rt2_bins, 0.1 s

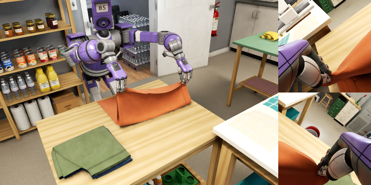R 728 -192 1042, 0 0 -100, 100 0 0, 0, tips 15 38 125, 21 50 126, 3 48 126, -12 47 122. L 713 227 944, 0 0 -100, -100 0 0, 0, tips 14 -39 124, 22 -51 126, 6 -51 125, -12 -47 122. Base. Camera 1593 -601 1590, -74 43 -51, 53 85 -5

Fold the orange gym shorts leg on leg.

0 120 128 126 128 128 128 255 128 128 128 128 128 128 128 128 128 128 128 128 123 128 127 128 128 128 255 128 128 128 128 128 128 128 128 128 128 128 128 128 128 128
